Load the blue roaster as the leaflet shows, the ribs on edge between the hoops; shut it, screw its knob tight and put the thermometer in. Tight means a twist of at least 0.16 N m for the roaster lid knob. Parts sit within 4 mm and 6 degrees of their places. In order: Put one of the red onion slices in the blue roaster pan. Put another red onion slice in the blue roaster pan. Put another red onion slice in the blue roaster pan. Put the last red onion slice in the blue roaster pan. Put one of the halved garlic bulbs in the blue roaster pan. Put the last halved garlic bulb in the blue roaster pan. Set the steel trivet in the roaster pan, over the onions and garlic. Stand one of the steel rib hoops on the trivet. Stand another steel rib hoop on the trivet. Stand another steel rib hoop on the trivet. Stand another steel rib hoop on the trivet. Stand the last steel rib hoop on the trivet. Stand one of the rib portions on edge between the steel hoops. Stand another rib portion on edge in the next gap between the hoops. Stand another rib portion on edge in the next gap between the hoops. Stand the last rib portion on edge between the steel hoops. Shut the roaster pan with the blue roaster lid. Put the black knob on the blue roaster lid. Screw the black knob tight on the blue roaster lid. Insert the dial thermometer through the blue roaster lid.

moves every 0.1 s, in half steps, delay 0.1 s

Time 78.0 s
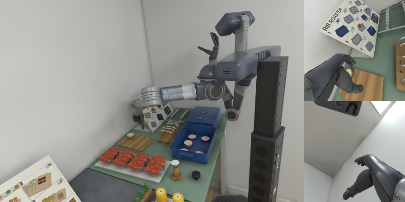C519 R589517576445426540566433467096t515488623i521606624m504606625r487607622l472604602e623641541 L457644546501600500529500404071t515496625i524410626m506411626r490460566l479461559e491564454

L420502538500468502500e491508569
L430512533500472502500e496518562
L443526526500478502500e498528556
L460538518500484502500
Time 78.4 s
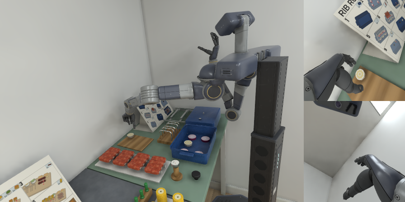C519 R589517576445426540566433467096t515488623i521606624m504606625r487607622l472604602e624641541 L441647554501600500549500413071t515496625i524410626m506411626r490460566l479461559e490568468

L473542511500488502500
L487540505
L498530502
L502516500
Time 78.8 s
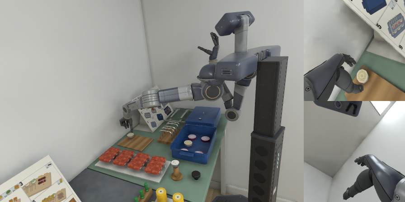C519 R589517576445426540567433467096t515488623i521606624m504606625r487607622l472604602e624641541 L437656556500600500553500415071t515496625i524410626m506411626r490460566l479461559e491575474

hold
hold
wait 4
L506496501
hold
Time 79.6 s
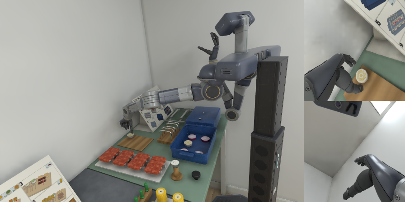C519 R589517576445426539567433467096t515488623i521606624m504606625r487607622l472604602e624641541 L437657556500600500553500415071t515496625i524410626m506411626r490460566l479461559e491575474

hold
L502498498
L502500498
L502514498
L502528498
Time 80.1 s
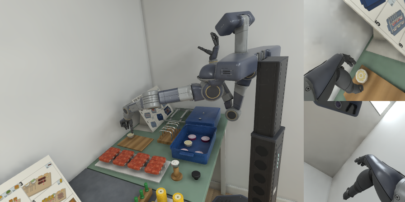C519 R590517576445426539567433467096t515488623i521606624m504606625r487607622l472604602e624641541 L437657556500600500553500415071t515496625i524410626m506411626r490460566l479461559e491577474

L504534498
L504536500e507522515
L504532500
L502524500
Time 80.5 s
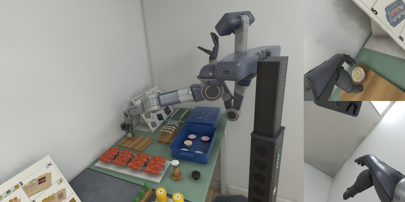C519 R589517576445426540567433467096t515488623i521606624m504606625r487607622l472604602e624641541 L437665556500600500553500415071t515496625i524410626m506411626r490460566l479461559e492582476

L502512498
hold
hold
hold
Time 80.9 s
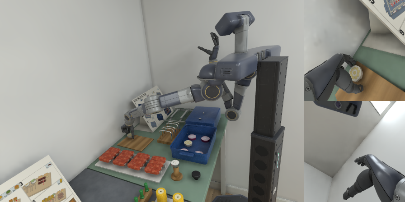C519 R590517576445426539567433467096t515488623i521606624m504606625r487607622l472604602e624641541 L437668555500600500553500415071t515496625i524410626m506411626r490460566l479461559e492583477

Lt500496500i500504500m500505500
hold
Lt500496500i500504500m500505500
Lt500496500i500504500m500505500
Lt500496500i500504500m500506500
